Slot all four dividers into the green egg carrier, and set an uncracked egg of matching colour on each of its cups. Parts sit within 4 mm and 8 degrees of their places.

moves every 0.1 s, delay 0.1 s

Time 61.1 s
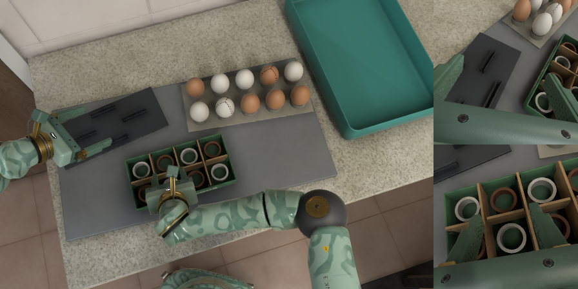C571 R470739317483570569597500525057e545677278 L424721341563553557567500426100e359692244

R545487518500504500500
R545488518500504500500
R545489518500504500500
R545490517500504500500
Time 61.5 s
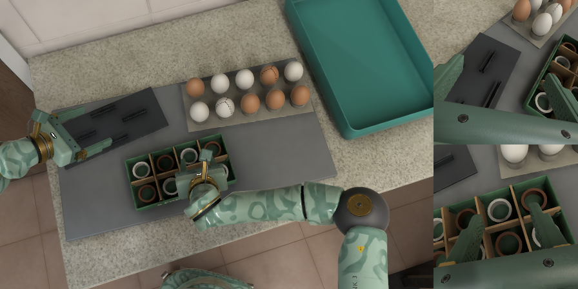C571 R488734325486570570598500520057e561671278 L424721341563553557567500426100e359692244

R544491517500504500500
R545491517500504500500
R546492518500504500500
R546492518500504499500
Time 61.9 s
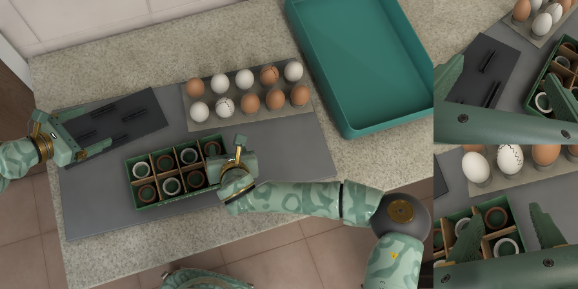C571 R507730332490570571599500514057e575666275 L424721341563553557567500426100e359692244

R545493517500504499500
R545494517500504500500
R545495518500504500500
R537499514500504500500
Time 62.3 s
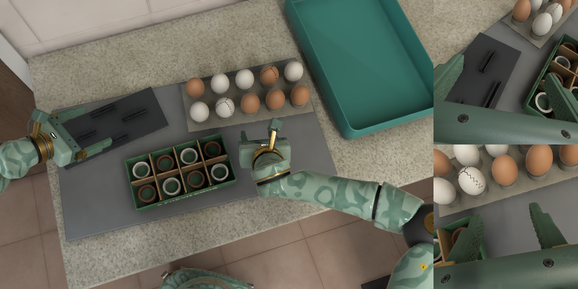C571 R528727341494570571600500508057e589662268 L424721341563553557567500426100e359692244

R529502511500504500500
R515502506
R506501502
hold
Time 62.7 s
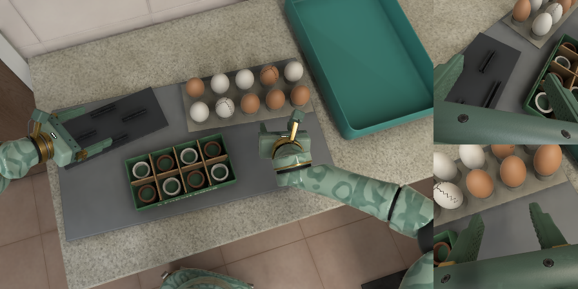C571 R535728344497570572600500505057e592662266 L425721341563553557567500426100e359692244

hold
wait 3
R499499499
hold
hold
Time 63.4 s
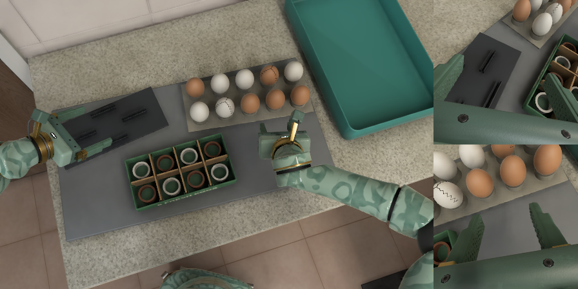C571 R535728344497570572600500504057e592662266 L424721341563553557567500426100e359692244

hold
B500498502
B501494510
B503486521
B505479533
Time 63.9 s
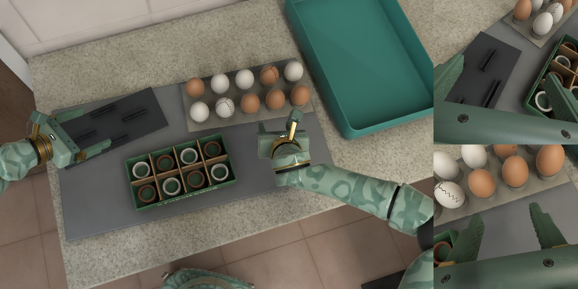C571 R534728344496570572600500506057e592662267 L423721340562553558569500427100e360692243

B506472543
B508465553
B509459561
B511455569
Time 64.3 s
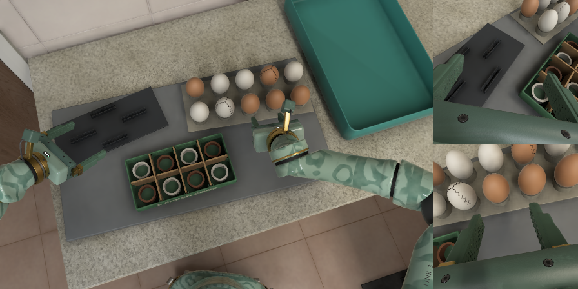C571 R528728350485570570598500522057e597662284 L419721329552553567579500438100e371692222

B512451576
B513449579
B514447582
B514446583
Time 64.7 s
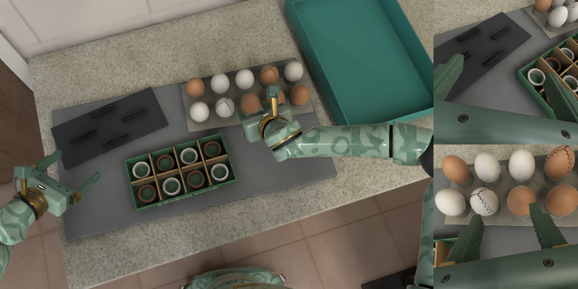C571 R517728357469570565590500543057e599662308 L416721312536553577591500458100e393692197

B514447582
B513448580
B512450577
B511454571
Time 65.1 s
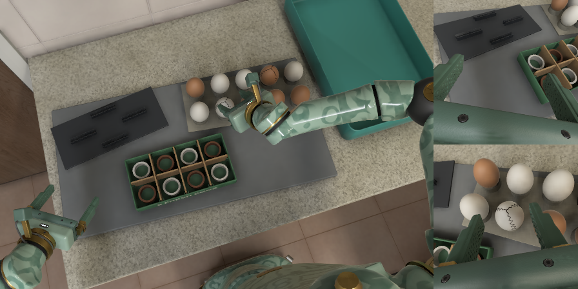C571 R505728362457570557580500561057e596662327 L416721296519553583597500477100e414692181

B511458566
B509463556
B507469547
B505475537
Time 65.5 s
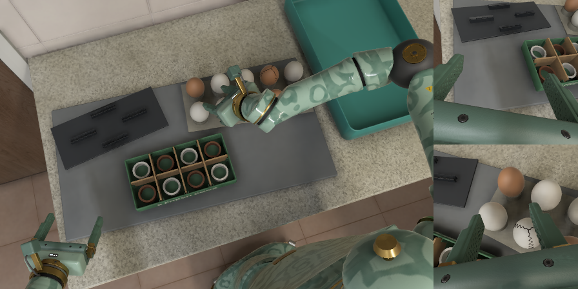C571 R495728363447570548567500574057e590662347 L419721283504553585600500495100e438692169

B503483526
B502490515
hold
hold
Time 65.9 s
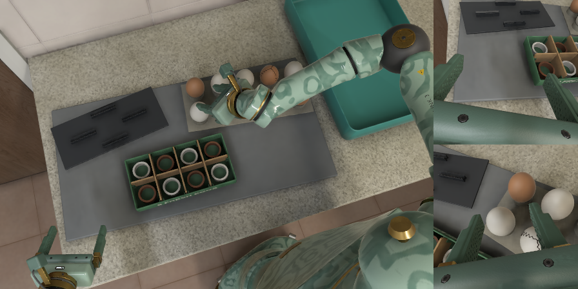C571 R491728364444570545562500578057e586662355 L420721278498553585600500502100e450692165

hold
hold
hold
hold
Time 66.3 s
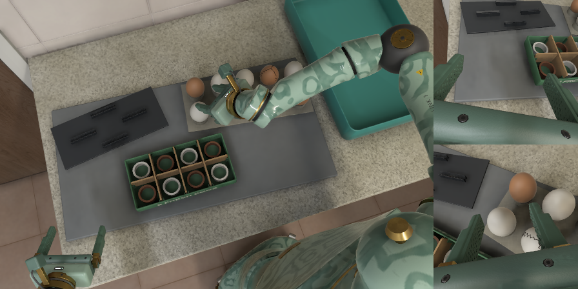C571 R491728363444570545562500578057e586662355 L420721278499553585600500502100e450692165

hold
R493507499500500500503
R487515499
R484520498500499500500
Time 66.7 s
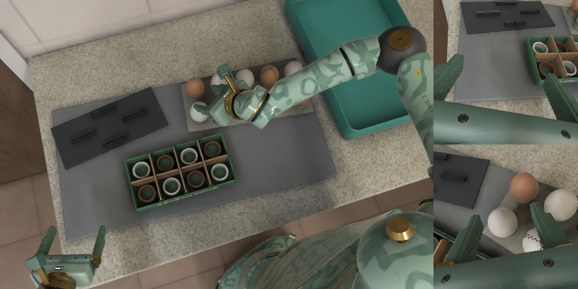C571 R489730363444570545562500578060e585663355 L420721278498553585600500502100e450692165

R485520499
R491522499
R496523499
R499523499
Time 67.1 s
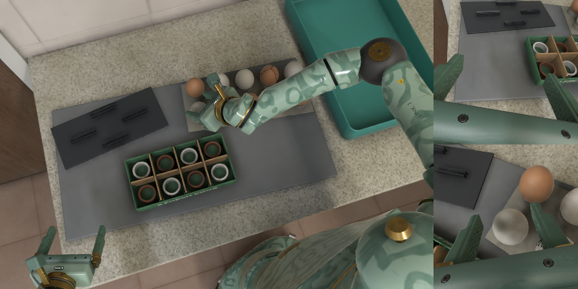C571 R484739363444570544562500579060e579669352 L420721278498553585600500502100e450692165

R500520500
R501512500
hold
R501500499
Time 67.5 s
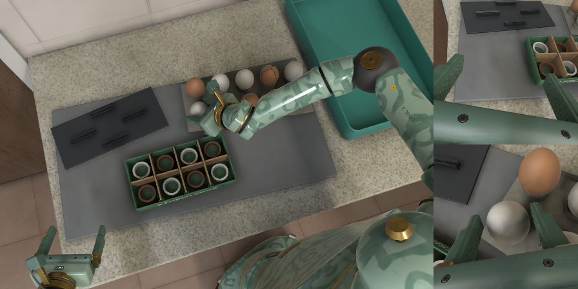C571 R484746363444570544562500579060e578675351 L420721278498553585600500502100e450692165

hold
R500500500500499500497
R500499500500499500496
R500499500500500500497
